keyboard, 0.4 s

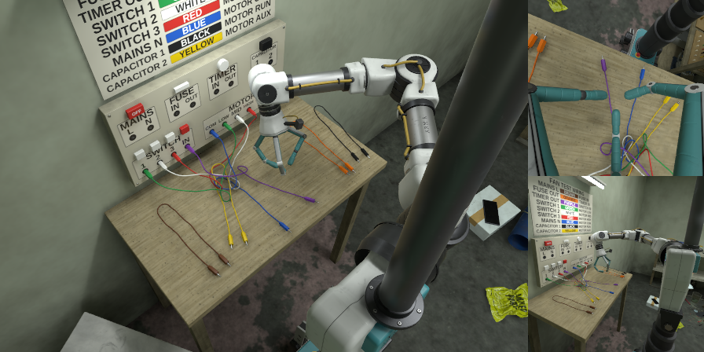R 73 935 714, 23 91 -35, -85 1 -53, 33, tips 0 -23 168, 20 11 168, -20 11 168. Base. Camera 1036, 1 80 60, 100 -1 0

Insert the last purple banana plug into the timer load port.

> d46 f23 s5 i10 e31 l17
